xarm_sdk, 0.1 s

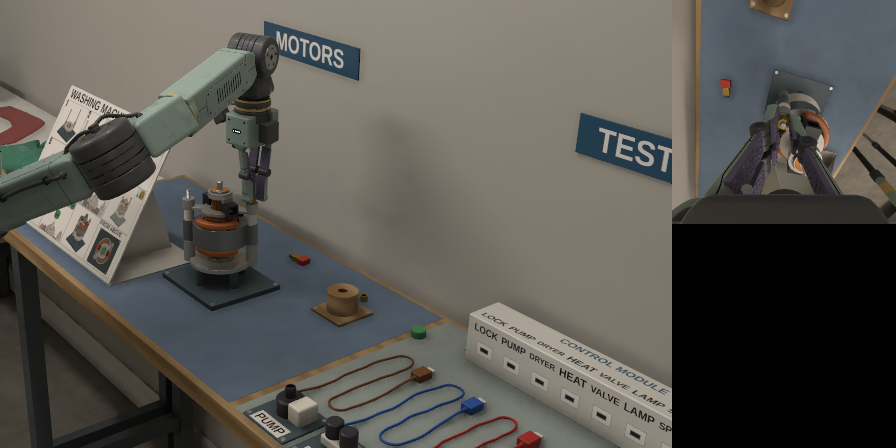R 673 -175 188, 0 0 -100, -96 -27 0, 11. Base. Camera -238 -1481 791, 60 70 -38, 77 -64 4
arm.set_servo_cartesian([673.4, -175.1, 188.1, 179.8, 0.2, -74.4])
arm.set_gripper_position(78)
base.move(0.0, 0.0, 0.0)

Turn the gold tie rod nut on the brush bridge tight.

arm.set_servo_cartesian([673.4, -175.2, 188.6, 179.8, 0.0, -102.9])
arm.set_gripper_position(2)
